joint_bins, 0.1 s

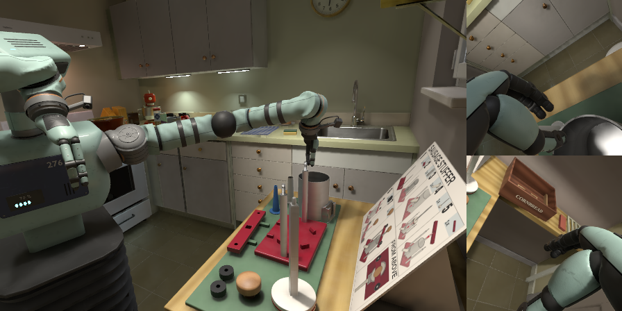R joints 135 38 -73 116 -123 114 -109, 339 51 303, 0 0 -100, 100 0 0, 81, tips 13 -10 103, 18 89 104, 3 90 105. L joints 60 89 -37 48 113 -135 148, 408 711 174, 15 -19 -97, 61 -76 24, 26, tips 13 -20 104, 18 -59 105, 4 -59 105. Torso joints 225. Base. Camera 865 -2 448, -74 61 -28, 64 76 -6

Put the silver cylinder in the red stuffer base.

128 128 128 128 128 128 128 255 128 128 128 128 128 128 128 128 128 127 128 128 128 128 129 128 85 128 128 128 128 128 128 128 128 128 128 128 128 128
